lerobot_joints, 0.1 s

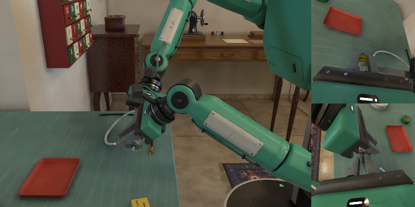R joints 113 -15 -144 73 24 8 -92, 687 230 75, 30 64 -71, 95 -14 27, 19. L joints 33 35 -22 103 -139 68 24, 732 265 77, 70 -28 -65, -18 -96 22, 24. Torso joints 570. Camera 731 940 453, -12 -92 -38, -99 13 0
{"right_j1.pos": 113.1, "right_j2.pos": -15.1, "right_j3.pos": -144.3, "right_j4.pos": 72.9, "right_j5.pos": 23.7, "right_j6.pos": 7.6, "right_j7.pos": -91.5, "right_grip.pos": 17, "left_j1.pos": 33.1, "left_j2.pos": 34.7, "left_j3.pos": -22.4, "left_j4.pos": 103.0, "left_j5.pos": -139.3, "left_j6.pos": 68.1, "left_j7.pos": 24.2, "left_grip.pos": 22, "t1.pos": 569.9}

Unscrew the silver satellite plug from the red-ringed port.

{"right_j1.pos": 110.4, "right_j2.pos": -14.3, "right_j3.pos": -144.5, "right_j4.pos": 65.5, "right_j5.pos": 19.0, "right_j6.pos": 23.5, "right_j7.pos": -74.1, "right_grip.pos": 17, "left_j1.pos": 33.2, "left_j2.pos": 34.7, "left_j3.pos": -22.4, "left_j4.pos": 102.9, "left_j5.pos": -139.3, "left_j6.pos": 68.1, "left_j7.pos": 24.2, "left_grip.pos": 0, "t1.pos": 569.8}
